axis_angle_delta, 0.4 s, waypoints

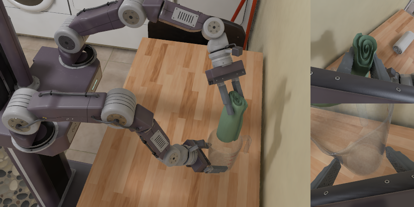R 643 -8 52, 62 49 -62, 62 -79 0, 102. L 674 0 328, 43 -61 -67, -82 -58 0, 32. Camera 590 -735 1160, -15 64 -75, 98 22 -1

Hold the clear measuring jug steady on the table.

right position: 0.0 0.0 0.0; rotation: -0.64 -0.40 0.66 0.2; gripper: 9.3
left position: 0.1 0.0 -11.9; rotation: -0.81 -0.59 -0.05 5.5; gripper: 2.8
